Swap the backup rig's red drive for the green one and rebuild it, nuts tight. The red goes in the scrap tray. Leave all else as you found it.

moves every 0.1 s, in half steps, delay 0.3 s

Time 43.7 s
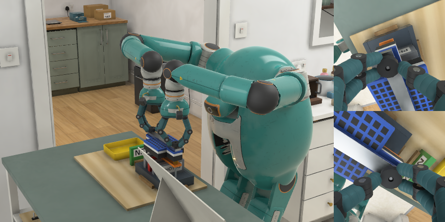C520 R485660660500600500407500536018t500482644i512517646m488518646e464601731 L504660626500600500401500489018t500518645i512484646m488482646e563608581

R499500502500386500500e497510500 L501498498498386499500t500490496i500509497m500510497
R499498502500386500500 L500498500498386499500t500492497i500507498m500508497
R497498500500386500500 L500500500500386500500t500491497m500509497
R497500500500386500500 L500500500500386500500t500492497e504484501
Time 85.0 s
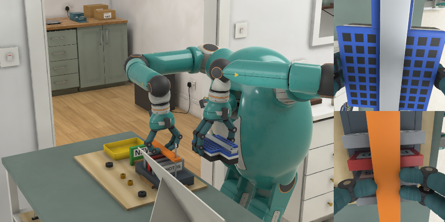C520 R494674644506600504586493551023t500478629i512518630m488518631e470618712 L533653600494600497587507549095t500558646i512446647m488446647e607595574

R486446502e502472504
R467460506e499480512
R440476509e493488520
R415490513
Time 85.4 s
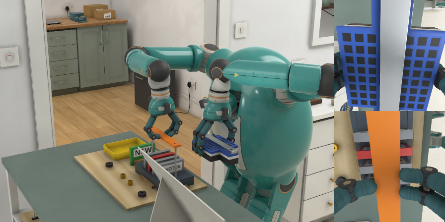C520 R494661644506600504586493551023t500478629i512518630m488518631e470610712 L533653600494600497587507549095t500558646i512446647m488446647e607595574

R401500515
R398500516t500505498m500494496
R399500514
R399502514499500502500
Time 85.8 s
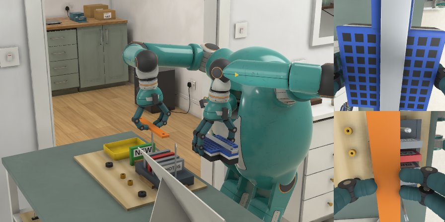C520 R485655645506600504586493551023t500478629i512518630m488518631e469607716 L533653600493600497587507549095t500558646i512446647m488446647e607595574

R402510514
R406524514499500502500
R426548511
R454576506e496532499
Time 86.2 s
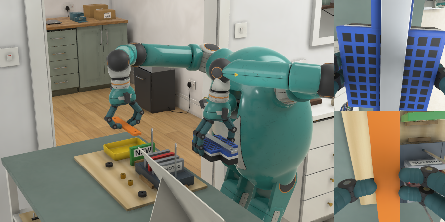C520 R462655648506600504586493551023t500478629i512518630m488518630e467608719 L533653600494600497587507549095t500558646i512446647m488446647e607595574

R479594502e495542504
R493600500e497550505
R500600500e500550503
R503598500
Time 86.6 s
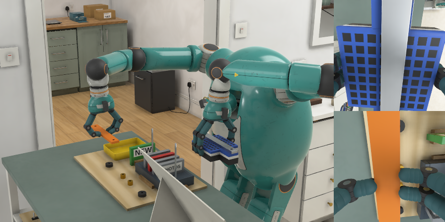C520 R444663651505600503586494551023t500478629i512518630m488518630e467613718 L533653600494600497587507549095t500558646i512446647m488446647e607595574

R503588500
R502576501
R500554500
R500534500
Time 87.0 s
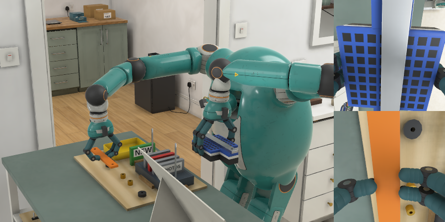C520 R442687651505600503586494551023t500478629i512518630m488518630e467624718 L533653600493600497587507549095t500558646i512446647m488446647e607595574

R500520500t500503499i500497499m500497499
R500510500t500499500i500499500m500499500
Rt500498500i500501500m500501500
Rt500497501i500503500m500502500
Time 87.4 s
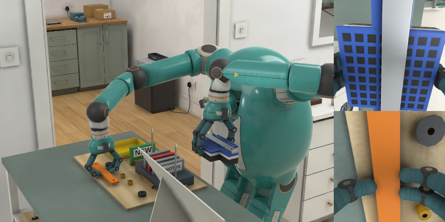C520 R442699651505600503586494551023t500478629i512518630m488518630e468632717 L533653600494600497587507549095t500558646i512446647m488446647e607595574

Rt500495501i500504499m500504499
R500504500t500491502i500508500m500508500
Rt500490503i500507500m500508500
Rt500490503
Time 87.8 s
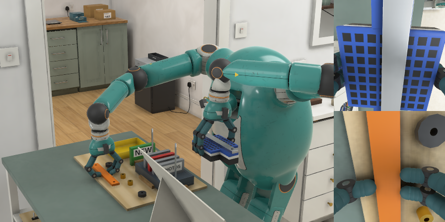C520 R442701651504600503586495551025t500477627i512520631m488519630e468632717 L533653600494600497587507549095t500558646i512446647m488446647e607595574

Rt500491504m500502500
R497500500t500492504
R497492500t500492504
R497476500t500487507i500507505m500507505
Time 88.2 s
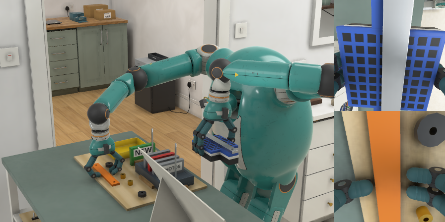C520 R442701651504600503586495551038t500473627i512527631m488528630e468632717 L533653600494600497587507549095t500558646i512446647m488446647e607595574

R497456500t500482514i500516516m500516516
R500436500t500480514i500523515m500523515
R502424501t500480509i500524509m500524509e494456505
R500418500t500483503i500520502m500520502e495450504
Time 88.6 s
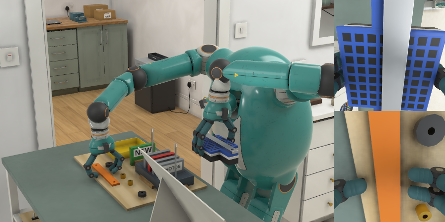C520 R442699651505600503586495551049t500464632i512529632m488529632e468631718 L533653600494600497587507549095t500558646i512446647m488446647e607595574

R500416500t500490500i500513500m500513500e499454502
R500416500t500495500m500507500e503456500
R499416502i500503500
R504418501
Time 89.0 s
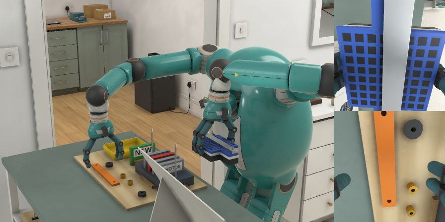C520 R442683651505600503586495551102t500439646i512558647m488558647e466622719 L533653600494600497587507549095t500558646i512446647m488446647e607595574

R514420498500500500500
R532430496
R557450496499500502500
R572470495
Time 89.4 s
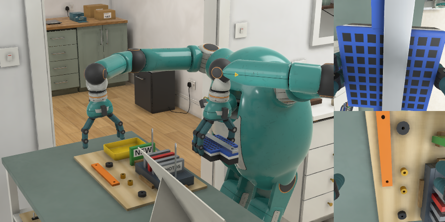C520 R442666651505600503586495551114t500434646i512565647m488565646e467613718 L533653600493600497587507549095t500558646i512446647m488446647e607595574

R581488494499500502500e497486510
R583496493499500502500
R585498492499500502500
R585500492499500502500
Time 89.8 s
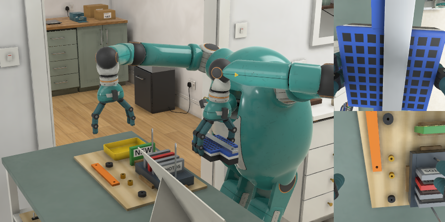C520 R454653650504600502586496551114t500434646i512565647m488565647e467607720 L533653600494600497587507549095t500558646i512446647m488446647e607595574

R585500492499500502500
R582502492499500502500
R582506492499500502500
R568518494e507500483
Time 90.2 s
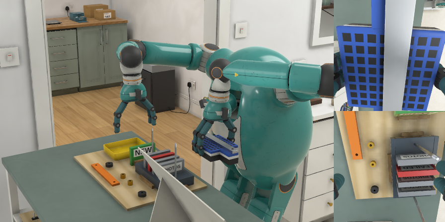C520 R472652649502600501586498551114t500434646i512565647m488565647e467606721 L533653600494600497587507549095t500558646i512446647m488446647e607595574

R541536497
R518542498500500500500
R506532499
R500518500
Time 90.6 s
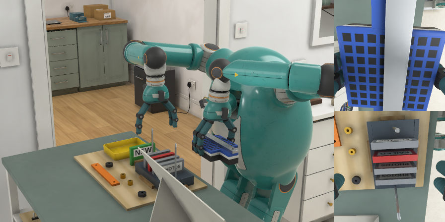C520 R490654647500600500586500551114t500434646i512565647m488565647e469606717 L533653600494600497587507549095t500558646i512446647m488446647e607595574

R500506500
hold
hold
hold
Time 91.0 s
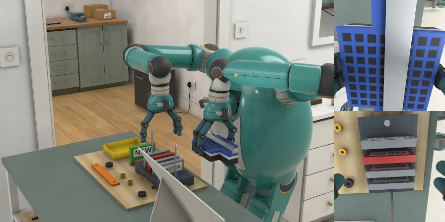C520 R492661647500600500586500551114t500434646i512565647m488565647e468609716 L533653600494600497587507549095t500558646i512446647m488446647e607595574

R500510500
R500522500
R500542500
R500558500
R499566502
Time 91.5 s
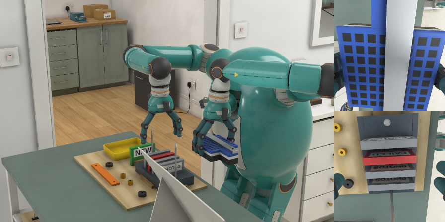C520 R492663647500600500586500551114t500434646i512565647m488565647e468610716 L533653600494600497587507549095t500558646i512446647m488446647e607595574

R502564501t500505500i500496500m500496500
R502548501t500513500i500488500m500488500
R500528500i500488500m500488500
R500512500i500488500m500489500
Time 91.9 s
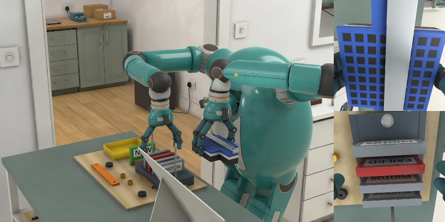C520 R492675647500600501586499551114t500434646i512565647m488565647e468616716 L533653600494600497587507549095t500558646i512446647m488446647e607595574

Rt500497500i500499500m500499500
Rt500499501i500498501m500498501
Rt500505502i500496501m500496501
Rt500507502i500493501m500492501
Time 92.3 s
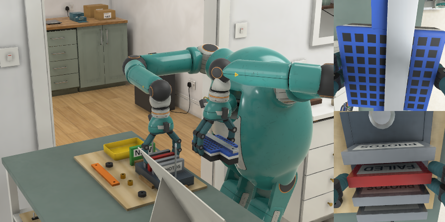C520 R492681647500600500586500551095t500443645i512555646m488555646e467620716 L533653600493600497587507549095t500558646i512446647m488446647e607595574

Ri500493501
Rt500509500i500489500m500489500
hold
R498494499
R498482499i500491500m500491500
R497462500e500472503
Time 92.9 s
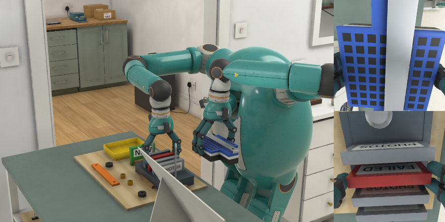C520 R492681647500600501586499551095t500442647i512554647m488554647e467620716 L533653600494600497587507549095t500558646i512446647m488446647e607595574

R497440500e500460503
R500430500e502458501
R501430498
R500424500
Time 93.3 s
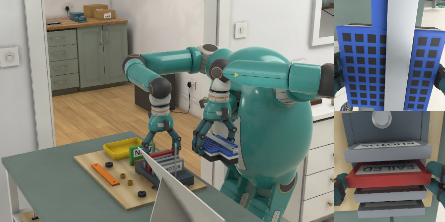C520 R492679647501600501586499551094t500442646i512553647m488553647e467618716 L533653600494600497587507549095t500558646i512446647m488446647e607595574

R500416500
R496412509
R487408522
R473424542e493458541
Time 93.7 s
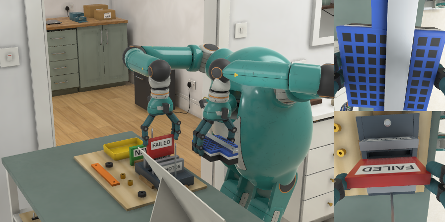C520 R492662647500600500586500551094t500442646i512553646m488552646e468609716 L533653600494600497587507549095t500558646i512446647m488446647e607595574

R457452567e480474569
R447478585e473494586
R442494589e475502593
R442498589e485486600
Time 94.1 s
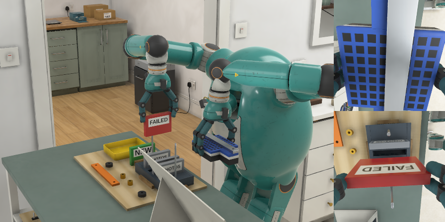C520 R489643652500600500586500551094t500442646i512553646m488552646e468600721 L533653600493600497587507549095t500558646i512446647m488446647e607595574

R443498590e494484601
R443498590e497496596
R443498590e501504592
R443504590e505508590
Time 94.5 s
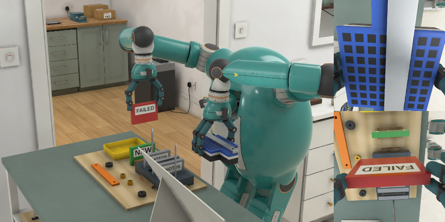C520 R478640668500600500586500551094t500442646i512553646m488552646e463598741 L533653600493600497587507549095t500558646i512446647m488446647e607595574

R443502587e512506587
R445514584e515510582
R451538578e515518575
R463566559e511526560
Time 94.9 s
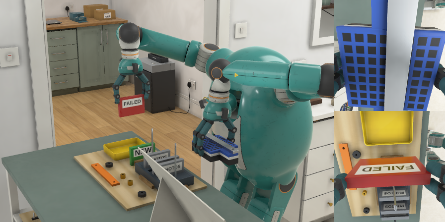C520 R466641688501600500586499551094t500442646i512553646m488552646e463598762 L533653600494600497587507549095t500558646i512446647m488446647e607595574

R476586537e507532539
R488594516e501534523
R497592505e496540509
R502576501
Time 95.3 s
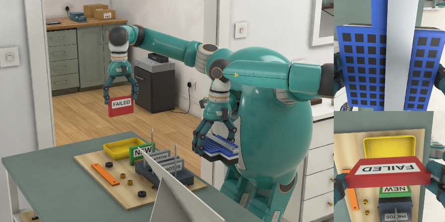C520 R454649707501600500586499551094t500442646i512553646m488552646e466602779 L533653600494600497587507549095t500558646i512446647m488446647e607595574

R501548498
R501524498
R502510501
hold
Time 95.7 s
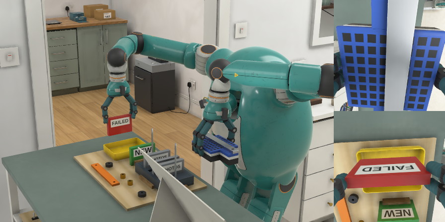C520 R452667709501600501586499551094t500442646i512553646m488552646e466610781 L533653600494600497587507549095t500558646i512446647m488446647e607595574

R500498500
hold
hold
R500506500
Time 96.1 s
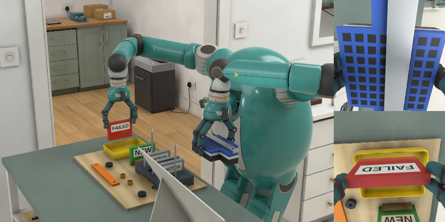C520 R452672709500600501586499551094t500442646i512553646m488552646e465612782 L533653600494600497587507549095t500558646i512446647m488446647e607595574

R502516501t500508501i500493501m500493501
R502530504i500494501m500494501
R501540506500498500500t500507501
R499538504
R500528503i500494500m500494500
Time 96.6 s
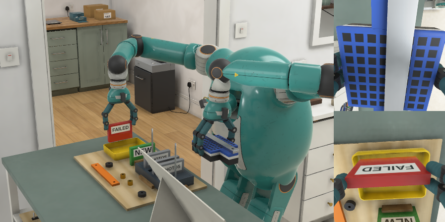C520 R452674709500600501586499551094t500442646i512553647m488552646e465612782 L533653600494600497587507549095t500558646i512446647m488446647e607595574

R502516501m500495500
R500508500i500495500
R501502498
R503500495
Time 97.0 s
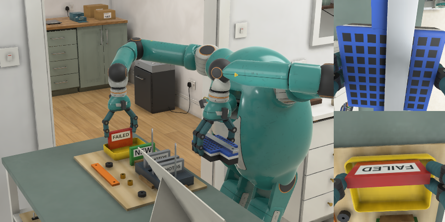C520 R453682710501600501585499552094t500441646i512553647m488552647e465616782 L533653600494600497587507549095t500558646i512446647m488446647e607595574

R507500490
R509500484
R512502479
R515506476
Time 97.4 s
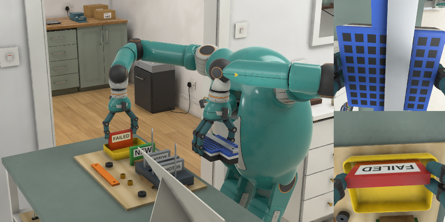C520 R453683709500600501585499552094t500441646i512553647m488553647e465616782 L533653600494600497587507549095t500558646i512446647m488446647e607595574

R517510476
R517512476
R515516476
R513520478
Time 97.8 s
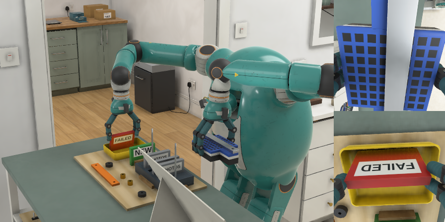C520 R456683705500600501585499552095t500441646i512554646m488552647e464618778 L533653600494600497587507549095t500558646i512446647m488446647e607595574

R511522481
R510524483
R510526485
R508526489
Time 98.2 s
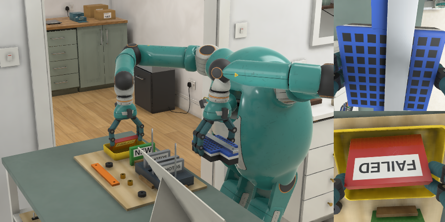C520 R459687700500600501585499552095t500441646i512554646m488552647e462620773 L533653600494600497587507549095t500558646i512446647m488446647e607595574

R505522493
R502520497t500505500i500495500m500497500
R502514497t500502500i500498500m500499500
R500508497t500499500i500501500m500501500
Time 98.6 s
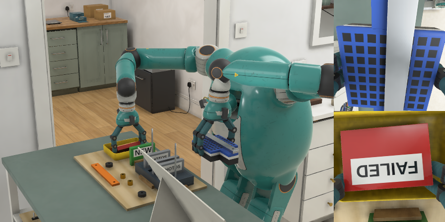C520 R461692697500600501585499552095t500441646i512554646m488552647e461624769 L533653600494600497587507549095t500558646i512446647m488446647e607595574

Rt500498500i500502500m500502500
R500500500t500497500i500503500m500503500
Rt500496500i500504500m500505500
Rt500498500i500505500m500506500
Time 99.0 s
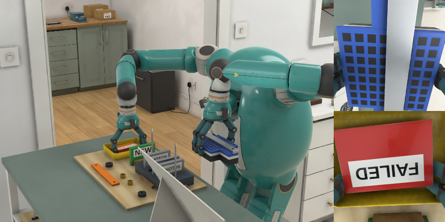C520 R461695696500600501585499552097t500440646i512555646m488553647e461626769 L533653600494600497587507549095t500558646i512446647m488446647e607595574

Rm500505500
Rt500501500
hold
hold
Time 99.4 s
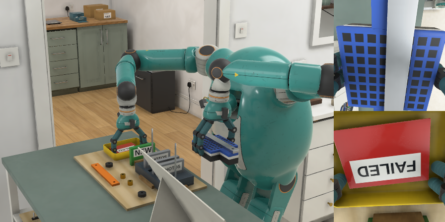C520 R461695696500600501585499552105t500437646i512560646m488559647e461626769 L533653600494600497587507549095t500558646i512446647m488446647e607595574

R500498500
R500490500
R500476500t500497500i500504500m500504500
R500454500t500496500
R500434500m500504500e501460506
R500418500
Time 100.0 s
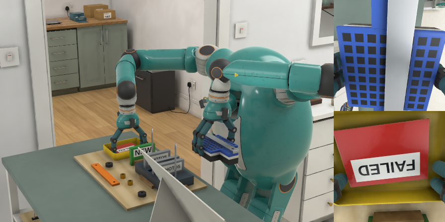C520 R461694696501600501585499552106t500438646i512561646m488560647e461625769 L533653600494600497587507549095t500558646i512446647m488446647e607595574

R503410495
R517418476500500500500
R530434458
R540462447
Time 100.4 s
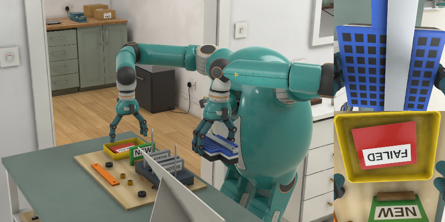C520 R461678696500600500585500552114t500434646i512564646m488565647e461618769 L533653600493600497587507549095t500558646i512446647m488446647e607594574

R540484445500502500500
R530496458
R519500474
R510500490
